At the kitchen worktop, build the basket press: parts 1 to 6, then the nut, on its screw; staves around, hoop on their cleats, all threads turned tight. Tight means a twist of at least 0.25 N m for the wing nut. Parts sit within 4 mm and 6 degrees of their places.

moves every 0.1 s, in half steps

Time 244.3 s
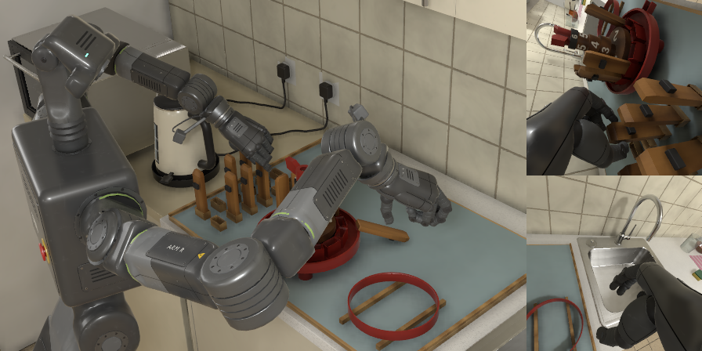C532 R548719553500597526600500499058t515510625i523584625m506583626r490540566l478539559e481686475 L480767681538587531436500577017t515476624i515431626m506457574r490460566l479460559e380703717

Lt500496500i500507500
Lt500498500i500504499
Lt500493498i501509497m500500498r500500499l500500499
Lt501487497i502513496m500500497r500500497l500500497
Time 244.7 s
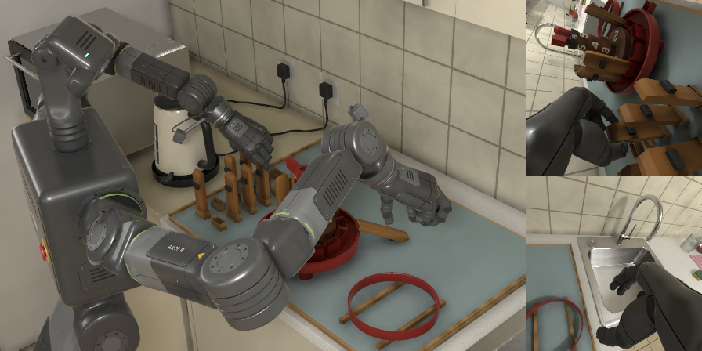C532 R548719553500597526600500499058t515510625i523584625m506583626r490540566l478539559e481686475 L480767681538587531436500577015t515476625i515435626m506457574r490460566l479460559e380703717

L500496500t501484496i502514496m500500497
L498478499t501483496i502514496m500500497r500500497
L498456499t501484496m500500497r500500497l501499498
L498440499i502515496m500500497l501499498
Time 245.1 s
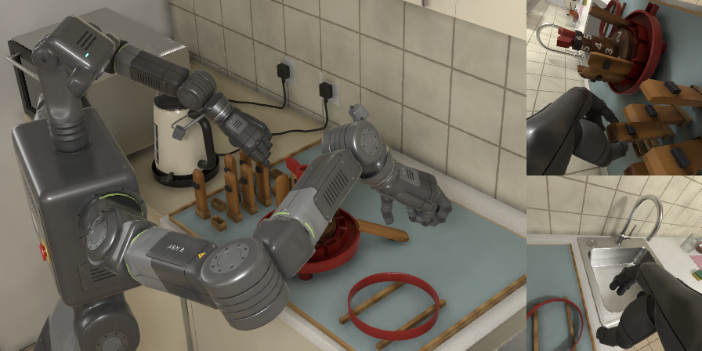C532 R548719553500597526600500499058t515510625i523584625m506583626r490540566l478539559e481686475 L480763681538587531436500577014t515475624i515435626m506456570r490460562l479460556e379702716

L501432496501498498500m500500497r500500497l500499498
L509422484500488500500
L517408467500478500500m500500497r500499497l500500498
R500500500 L527408454502470501500e557442491
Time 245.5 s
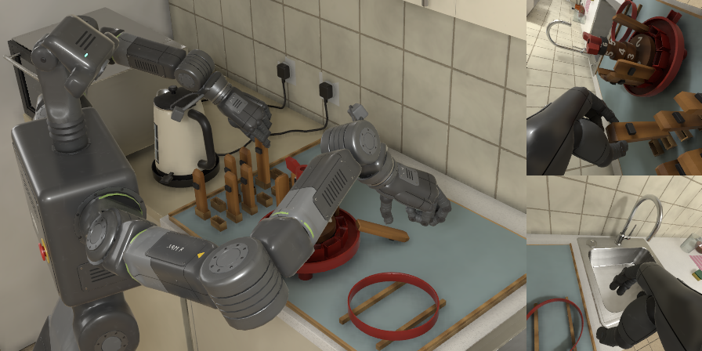C532 R548719553500597526600500499058t515510625i523584625m506583626r490540566l478539559e481686475 L481748678536587534431501572014t515475624i515435626m506456567r490460559l479459553e380697716

L531418446502464501500m500500497l500499498e573432483
L535424441500460500500m500499498r499499498e584426476
L535426441498460499500e586426466
L532426445500460500500
